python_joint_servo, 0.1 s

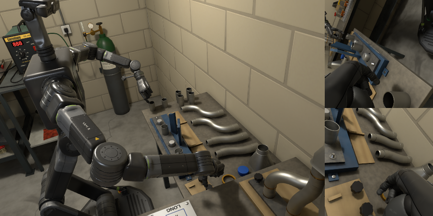R joints 47 66 -68 70 115 -46 -59, 467 -437 81, -3 2 -100, 73 68 -1, 26, tips 15 18 124, 15 75 126, 6 43 74, -10 40 66, -22 39 60. L joints 59 67 -87 91 123 -47 -112, 414 299 91, 33 -8 -94, 26 97 1, 36, tips 15 -12 124, 15 -82 125, 6 -44 74, -10 -40 66, -21 -39 60. Torso joints 367. Base. Camera 181 -1060 876, 19 82 -53, 94 -31 -13
right.servo_j([0.828, 1.153, -1.179, 1.223, 2.005, -0.796, -1.037])
right.gripper.move(0.026)
right.move_thumb(0.015, 0.018, 0.124)
right.move_index(0.015, 0.075, 0.126)
right.move_middle(0.006, 0.043, 0.074)
right.move_ring(-0.010, 0.040, 0.066)
right.move_little(-0.022, 0.039, 0.060)
left.servo_j([1.036, 1.167, -1.523, 1.585, 2.138, -0.829, -1.954])
left.gripper.move(0.036)
left.move_thumb(0.015, -0.012, 0.124)
left.move_index(0.015, -0.082, 0.125)
left.move_middle(0.006, -0.044, 0.074)
left.move_ring(-0.010, -0.040, 0.066)
left.move_little(-0.021, -0.039, 0.060)
torso.move(0.367)
base.move(0.000, 0.000, 0.000)

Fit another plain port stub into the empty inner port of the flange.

right.servo_j([0.811, 1.148, -1.191, 1.207, 2.042, -0.766, -1.128])
right.move_ring(-0.010, 0.040, 0.065)
right.move_little(-0.021, 0.039, 0.060)
left.move_thumb(0.015, -0.011, 0.124)
left.move_little(-0.021, -0.039, 0.059)
